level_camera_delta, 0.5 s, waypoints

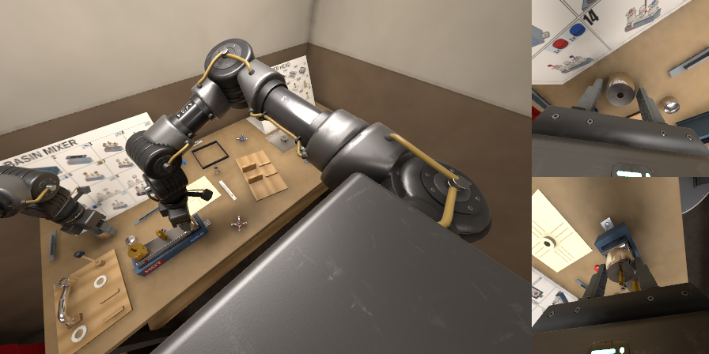R -262 543 240, -13 99 -6, 41 0 -91, 46. L -580 614 236, 0 100 0, 100 0 -10, 61. Base. Camera 643, 0 79 61, 100 0 0

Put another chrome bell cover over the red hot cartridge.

R501501500500500500511 L500500500500500500479 B500500500
